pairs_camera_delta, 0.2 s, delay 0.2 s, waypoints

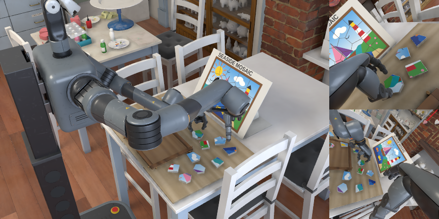R 241 67 1383, 5 80 59, 18 -59 79, 96, tips 17 -13 122, 29 106 123, 6 107 125, -18 107 121. L 152 85 1751, 7 80 59, -93 27 -24, 24, tips 17 -19 124, 26 -74 125, 6 -44 75, -13 -40 66. Base. Camera 1903, -6 -80 -59

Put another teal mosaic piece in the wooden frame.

R: position x=+0 y=+0 z=+0 rotation rx=-0.4 ry=+0.5 rz=-0.5 thumb thumb_x=+0 thumb_y=+0 thumb_z=+0 middle middle_x=+0 middle_y=+0 middle_z=+0 ring ring_x=+0 ring_y=+0 ring_z=+0 | L: position x=+1 y=+3 z=+3 rotation rx=+0.1 ry=+0.2 rz=+0.0 grip=+12 thumb thumb_x=+0 thumb_y=+9 thumb_z=+0 index index_x=+1 index_y=-9 index_z=+0 middle middle_x=+0 middle_y=+0 middle_z=-1 ring ring_x=+0 ring_y=+0 ring_z=+0 | base forward=+1 left=+0 turn_left=+0.0
